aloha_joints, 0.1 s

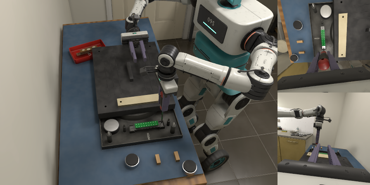R joints 64 58 -74 110 -19 24 -87, 489 -30 225, 27 96 -6, 96 -27 0, 32. L joints 106 40 -95 90 -78 95 39, 499 213 169, 0 0 -100, -19 -98 0, 32. Torso joints 364. Base. Camera 901 807 1020, -30 -61 -74, -90 43 1
[1.851, 0.700, -1.663, 1.562, -1.356, 1.666, 0.676, 0.25, 1.114, 1.020, -1.293, 1.924, -0.336, 0.425, -1.511, 0.25, 0.364, 0.000, 0.000, 0.000]

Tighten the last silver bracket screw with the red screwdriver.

[1.885, 0.698, -1.711, 1.558, -1.329, 1.641, 1.179, 0.14, 1.116, 1.021, -1.294, 1.924, -0.336, 0.425, -1.509, 0.25, 0.364, 0.000, 0.000, 0.000]
